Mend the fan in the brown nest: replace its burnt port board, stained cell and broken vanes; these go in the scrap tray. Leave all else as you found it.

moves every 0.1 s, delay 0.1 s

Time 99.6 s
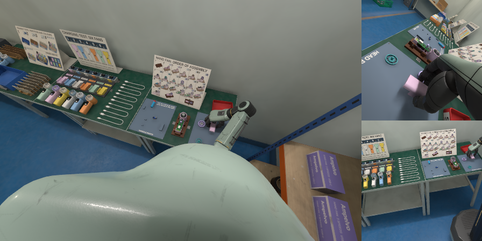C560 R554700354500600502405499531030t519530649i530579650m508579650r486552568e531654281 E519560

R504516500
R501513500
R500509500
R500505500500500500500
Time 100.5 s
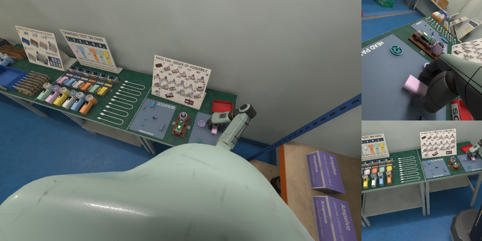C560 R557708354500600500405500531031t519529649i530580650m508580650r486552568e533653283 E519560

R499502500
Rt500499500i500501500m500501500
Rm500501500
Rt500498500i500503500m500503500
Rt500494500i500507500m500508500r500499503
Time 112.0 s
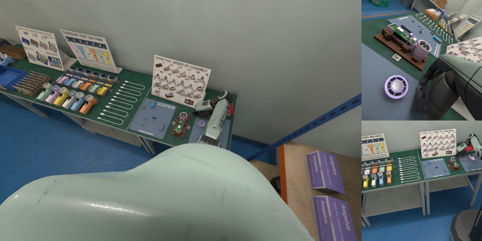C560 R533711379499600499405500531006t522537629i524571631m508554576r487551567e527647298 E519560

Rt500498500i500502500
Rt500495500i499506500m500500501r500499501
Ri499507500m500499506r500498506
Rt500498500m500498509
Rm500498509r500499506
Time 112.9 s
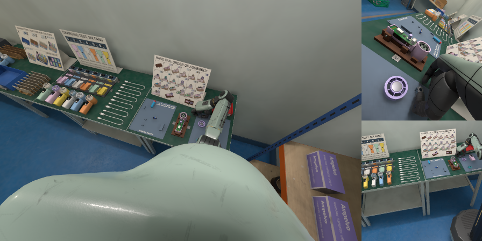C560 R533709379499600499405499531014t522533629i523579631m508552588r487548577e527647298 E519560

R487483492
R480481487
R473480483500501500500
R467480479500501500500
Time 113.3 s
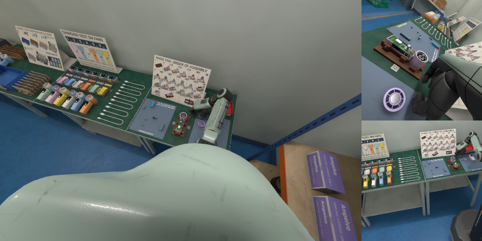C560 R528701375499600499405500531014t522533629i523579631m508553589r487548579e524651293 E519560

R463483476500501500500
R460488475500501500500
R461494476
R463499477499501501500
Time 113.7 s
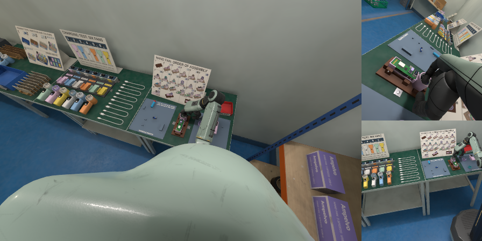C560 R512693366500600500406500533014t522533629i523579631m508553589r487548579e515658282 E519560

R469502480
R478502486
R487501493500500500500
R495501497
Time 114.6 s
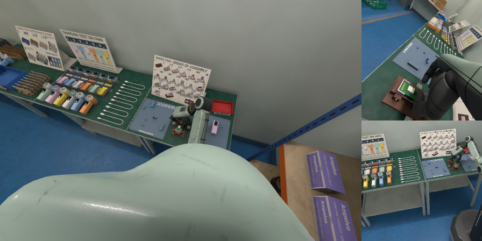C560 R497694356500600500406500534014t522533629i523579631m508553589r487548579e508662271 E519560

R498513493500501501500t500501499i500498499
R498517494t500503499i500496499m500500498r500500499
R498517496t500501500i500498500m500500501r500500501
R499513498t500499500i500499500m500500501r500500501
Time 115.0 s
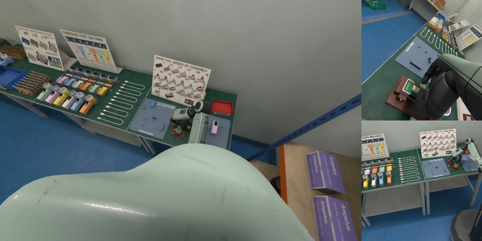C560 R496699354499600500406500535010t522535628i523577630m508553589r487548579e507663268 E519560

R500509499t500501499i500498499m500500499r500500499
Rt500501500i500499500m499500500r500500499
R500501500t500501500i500499500m499500500
Rt500502499i500497499m500500499r500500499
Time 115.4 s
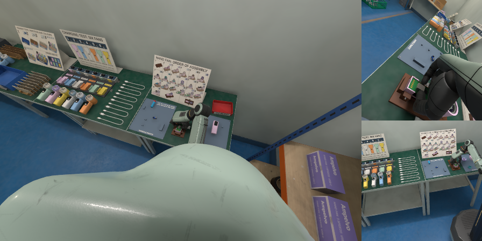C560 R496703353499600500406500535008t522536628i524575630m508552588r487548579e507663266 E519560

Rt501505498i501494498m501500496r500500496
Rt500503499i500496499
Rt500504499i500496499m500500496r500500496
Ri500497499m500500496r500500497
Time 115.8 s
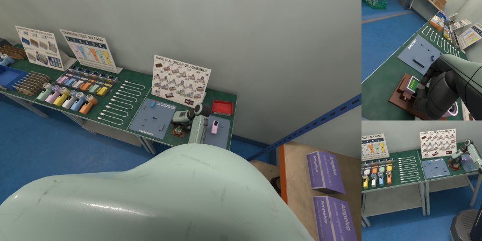C560 R496703354499600500406500535003t523540627i524570629m508552586r487548576e507663266 E519560

Rm500500496r500500497
Rt501504499i501496499m500500496r500501497
R500498500m500500496r500501497
R500496500r500501497
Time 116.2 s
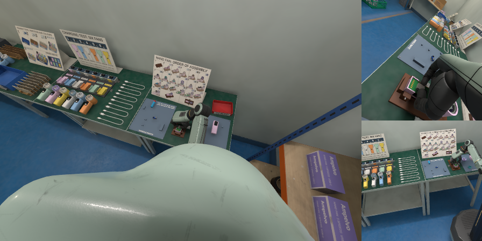C560 R496703354499600500406500535001t522541627i524570629m508552581r487549572e507663266 E519560

R500495500t500505499i500495498m500501497r500501497
R500494500
R500492500m500501498r500501498
R500490500r500502499
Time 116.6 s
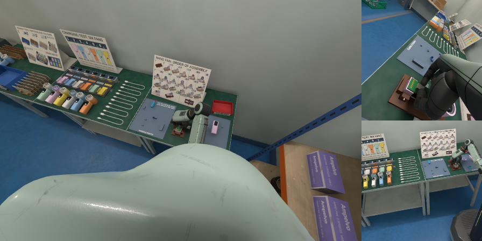C560 R496701354499600500406500535001t523541628i524570630m508553577r487550568e507663267 E519560

R500493500
hold
hold
R497493504
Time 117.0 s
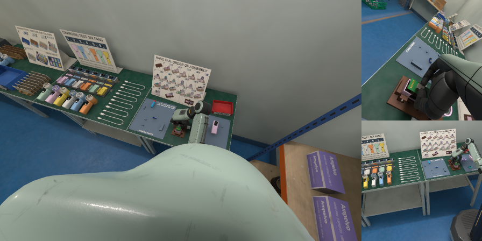C560 R496698354499600500406500535001t522541628i524570630m508554576r487552567e507663267 E519560

R493487509
R487488516
R482494522501500501500
R477502528
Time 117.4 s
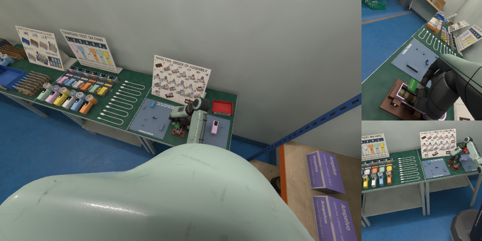C560 R492694358500600500406500535001t522541628i524569630m508554576r487552567e507662272 E519560

R474509531
R474518532501500501500
R476524530
R480525524
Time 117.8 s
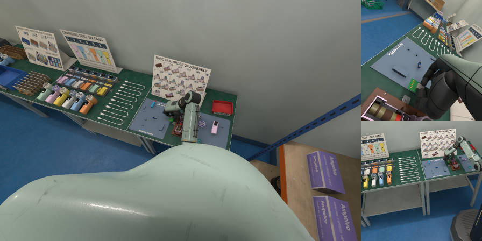C560 R481698371498600500406499535001t522541628i524569630m508554576r487552567e505659281 E519560

R486523517502500502500
R493521509
R498519503
R500515500501501500500
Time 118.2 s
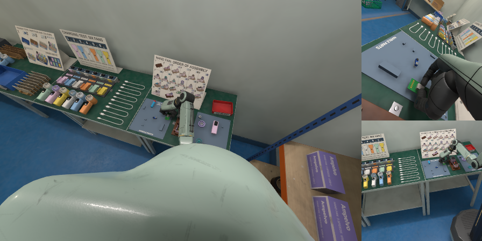C560 R475708379497600501406497534001t522541628i524569630m508554576r487552567e504657287 E519560

R500509500
R500504500
hold
hold
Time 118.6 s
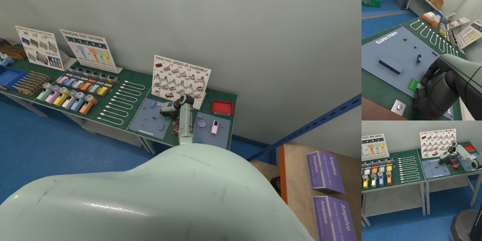C560 R475713379497600501406497535001t522541628i524570630m508554576r487552567e503657287 E519560

Rt500503499i500497499
Rt501500500i500499500
Rt500499500i500501500
hold
Rt500499500i500502500
Rt500498500
Rt500497500i500502500
hold
Rt500499500i500502500m500499505r500498505
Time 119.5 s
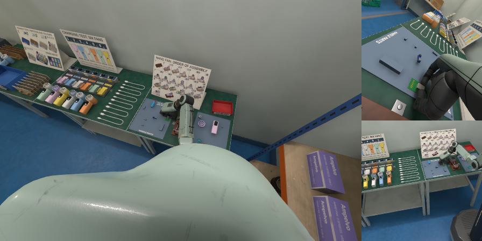C560 R475713379497600501406497535005t522539628i524572630m508554576r487552567e503657287 E519560

Rm500500507r500499506
R500496500t500501501m500501508r500499506
R500490500m500500507r500499506
R501480499i499501500m500499506r500498505
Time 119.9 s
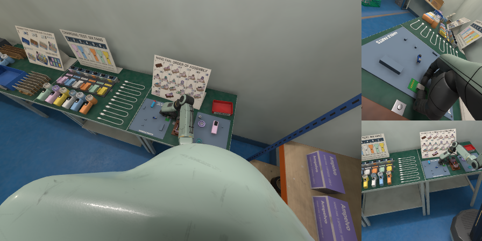C560 R475712379497600501406497535007t522538628i524574630m508553583r487551573e503657287 E519560

R504468498501500500500m500499505r500498505
R507462496501499499500
R510465493501499499500
R517474490503499499500
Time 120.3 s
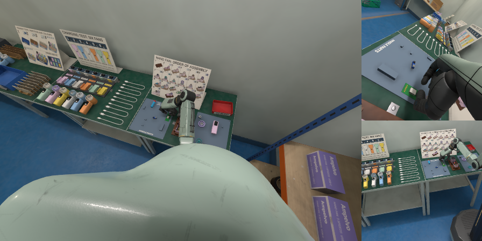C560 R476700378498600503406497535006t522538629i524575631m508552589r487548579e504657286 E519560

R526485485504498498500
R533495480505497498500
R538501477506497497500
R534503478505497497500
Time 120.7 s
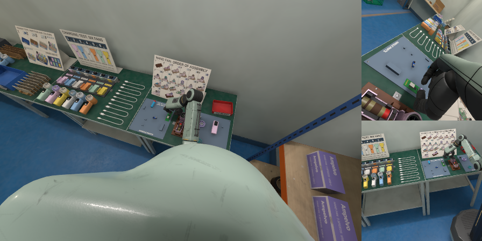C560 R487692372500599510405496532006t522538629i524575631m508553589r487548579e507659280 E519560

R525503484504498498500
R515503491502499499500
R507502497
R502501499500499499500
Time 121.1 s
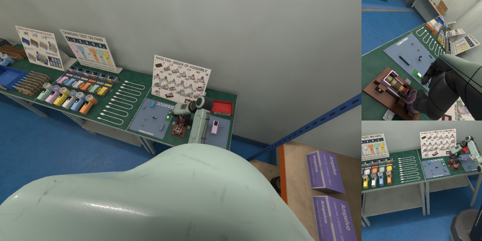C560 R499693365502598517404497529006t522538629i524575631m508553589r487548579e509662272 E519560

R501501500
hold
hold
hold
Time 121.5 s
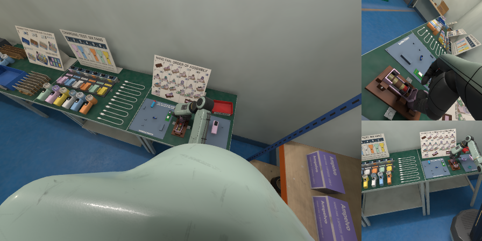C560 R499693365502598517404497528006t522538629i524575631m508553589r487548579e509662272 E519560

Rt500496500i500503500
Rt500493500i499507500
Rt500491502i499508500
Rt500494501
Rt500497500
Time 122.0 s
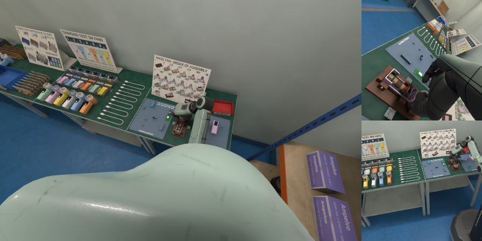C560 R499693365502598517404498528017t522531630i523582631m508553589r487548579e509662272 E519560

hold
R499504498500501500500
R499512495
R499518495
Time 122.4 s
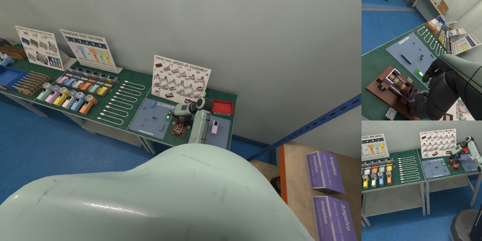C560 R499694364503598517404498529019t522530629i523583631m508553589r487548579e508662271 E519560

R499521497
R499520499
R500514500
R500507500
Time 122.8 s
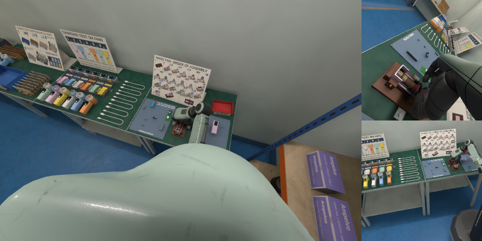C560 R499703363503599517404498529019t522529629i523583631m508553589r487548579e508663268 E519560

hold
hold
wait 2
Rt500504500i501496500
Rt500505500i501495500
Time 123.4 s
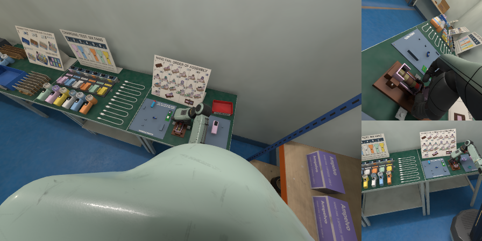C560 R499704363503598517404498529019t522530629i523583631m508553589r487548579e508663268 E519560

Ri501495500
Ri500495500
Rt500497499i500495500
Ri500495500
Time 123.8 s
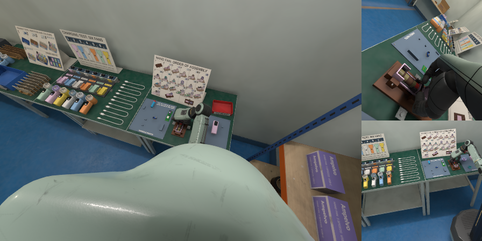C560 R499704363503598517404498529012t522533629i523577631m508553589r487548579e507663268 E519560

Ri501495500
Ri500498500
Rt500502500i500498499m500500499
Rt500504499i500497498m500500497r500500497
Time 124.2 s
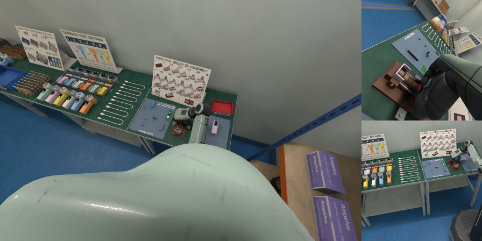C560 R499704363503598517404498529014t522530628i524573631m508553589r487548579e508663268 E519560

Rm500499496r500500496
Rt500505499i501495498m500500496
R500499500i501494497m500500496r500500497
R500498500i501493497m500500496r500500497
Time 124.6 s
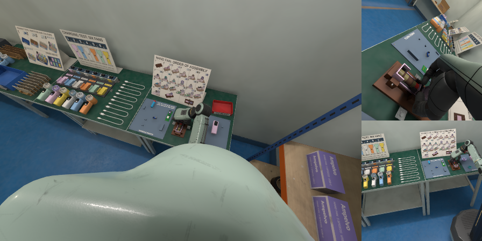C560 R499704363503598517404498529012t522533629i524575631m508552585r487548576e508663268 E519560

R500497501t500505497i501492496m500500496r500500497
R500495501m500500496r500501497
R500492500i501493497m500500496r500501497
R500487500
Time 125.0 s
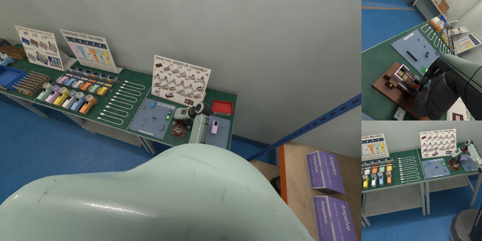C560 R499702363503598517404498529011t523533630i524575631m508553580r487549572e508663268 E519560

R500485500m500501497r500501497
R500485500
R500490500
R500496500m500501499r500502499
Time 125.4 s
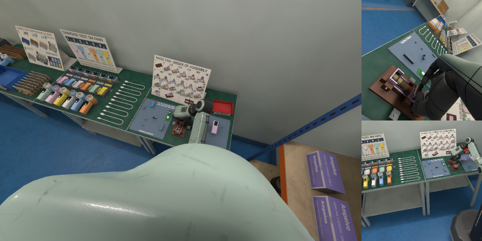C560 R499696363503598518404497529012t523533630i524575631m508553577r487550569e508663269 E519560

hold
hold
R502491501
R507482503
R516479507501500500500
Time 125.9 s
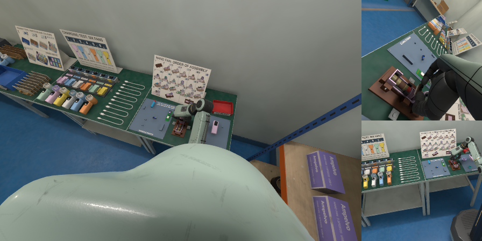C560 R499694364503598517404497529012t523533630i524575631m508554576r487552568e508662270 E519560

R525481512502500499500
R534489516502501499500
R540496519502501499500
R545500521502500498500
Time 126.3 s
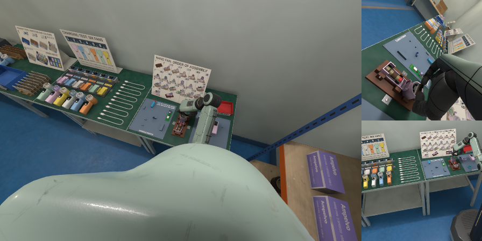C560 R510686369503598520404497529012t523533630i524575631m508554576r487552568e513660277 E519560

R547500522503500498500
R548500522503501498500
R548500522503501498500
R548499522503501498500
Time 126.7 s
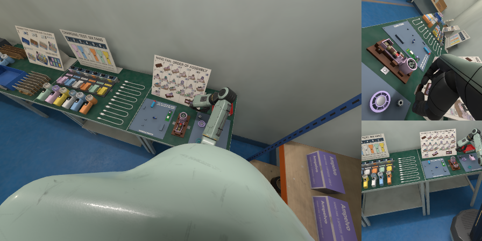C560 R531686378505597523405498530012t523533630i524575631m508554576r487552568e522655287 E519560

R547499522503501498500
R547500522503501498500
R547500521503501498500
R546499521504501498500
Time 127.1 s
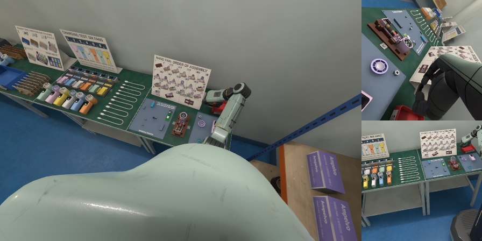C560 R552686388507596527405498530012t523533630i524575631m508554576r487552568e534646297 E519560

R542501520503501497500
R534508516502501498500
R527514513502500498500
R518518509502500498500
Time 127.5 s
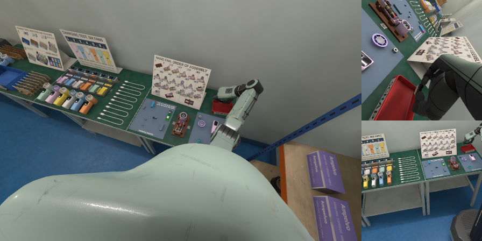C560 R571688397509595531405499531012t523533630i524575631m508554576r487552568e546633305 E519560

R509519505
R503513502
hold
R499500500
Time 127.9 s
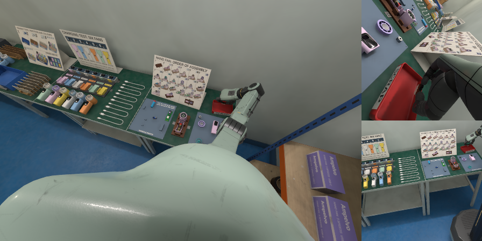C560 R577695400510594532405500531012t523533630i523575631m508554576r487552568e550627309 E519560

hold
hold
R500501501500502500500
R501502501498504501500
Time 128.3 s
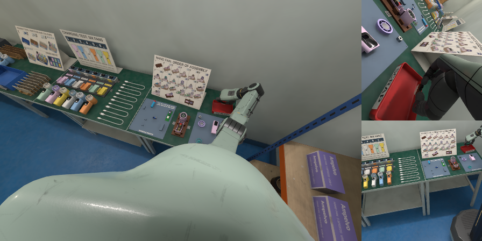C560 R577695400511594532405500531012t523533630i524575631m508554576r487552568e550628308 E519560

R501504501497507502500
R502505502496510502500
R502505502495512503500
R503505503495512503500
